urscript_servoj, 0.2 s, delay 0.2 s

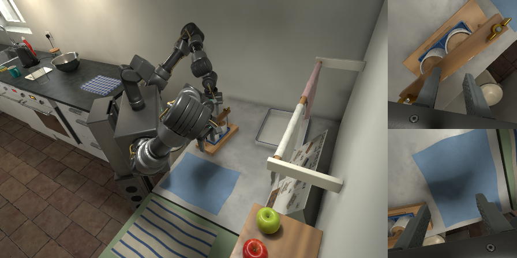R joints 148 26 -109 139 -54 39 73, 323 -162 291, 0 0 -100, -72 -70 1, 67. L joints 129 21 -109 129 -64 26 -84, 398 138 218, -1 -1 -100, -98 20 0, 33. Torso joints 669. Base. Camera 282 -887 1026, -1 75 -66, 98 -12 -14
servoj([2.5785, 0.4567, -1.9065, 2.4318, -0.9405, 0.6838, 1.2737]) # right
rq_move(100) # right
servoj([2.2462, 0.3710, -1.9015, 2.2431, -1.1118, 0.4500, -1.4694]) # left
rq_move(179) # left
set_torso([0.669])
set_base([0.000, 0.000, 0.0000])

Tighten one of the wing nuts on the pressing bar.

servoj([2.5111, 0.3072, -1.8331, 2.3976, -0.8960, 0.6269, 1.1304]) # right
rq_move(114) # right
servoj([2.2373, 0.4159, -1.9313, 2.1780, -1.1578, 0.4589, -1.2850]) # left
set_base([0.000, 0.000, 0.0001])
